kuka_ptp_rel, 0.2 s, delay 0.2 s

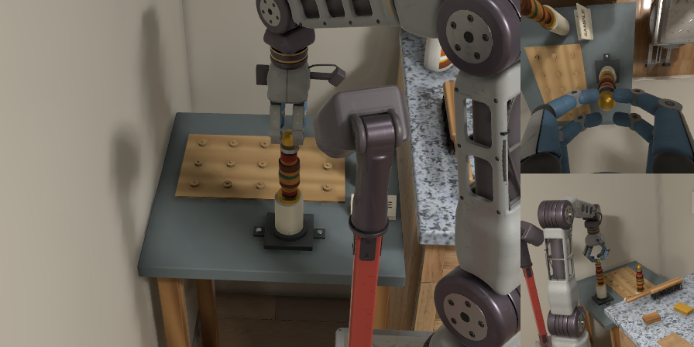R joints -46 4 110 0 66 -132, 615 310 227, 1 0 -100, -100 3 -1, 15, tips 19 -17 130, 18 15 130, -18 15 130, -18 -15 130. Torso joints 299. Camera -563 249 1118, 77 7 -64, 8 -100 -2

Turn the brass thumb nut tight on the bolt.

PTP_REL {A1 0.16, A2 0.23, A3 0.84, A4 0.21, A5 -1.16, A6 -7.04}
GRIP(13.2)
SET_thumb({thumb_x 0.0, thumb_y -1.6, thumb_z 1.1})
SET_index({index_x 0.0, index_y 3.9, index_z 1.0})
SET_middle({middle_x 0.0, middle_y 3.4, middle_z 1.5})
SET_ring({ring_x 0.0, ring_y -2.9, ring_z 1.5})
